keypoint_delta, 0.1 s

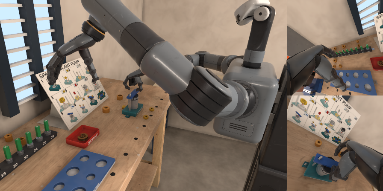R -37 458 1099, -1 100 -1, -85 0 52, 21, tips 17 20 108, 26 71 110, 6 44 66, -13 41 59. L -196 215 600, 0 100 0, 98 0 19, 96, tips 17 13 122, 29 -106 123, 6 -107 125, -18 -107 121. Base. Camera 588, 2 41 91, 100 -5 0

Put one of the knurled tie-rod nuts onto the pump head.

R501494500504499497496499502t500500500i501502500m500500506r500499505 L500501500 B500500500
